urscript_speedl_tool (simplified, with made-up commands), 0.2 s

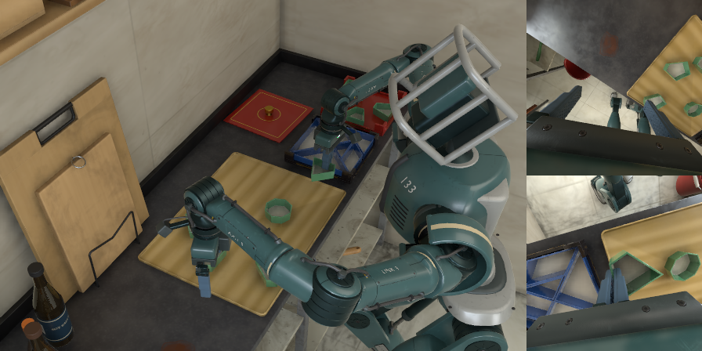R 181 1211 1409, -6 99 -9, -51 -10 -85, 2. L -112 1030 864, 0 100 0, 12 0 99, 110. Base. Camera 1301, 0 66 75, 100 0 0

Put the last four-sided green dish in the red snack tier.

right: speedl(in_tool([-0.034, -0.255, -0.022, 0.02, -0.09, 1.07]), a=5)
right: rq_move(254)
left: speedl(in_tool([0.000, 0.000, 0.000, 0.00, 0.00, 0.00]), a=5)
left: rq_move(0)
set_base([0.000, 0.000, 0.00])
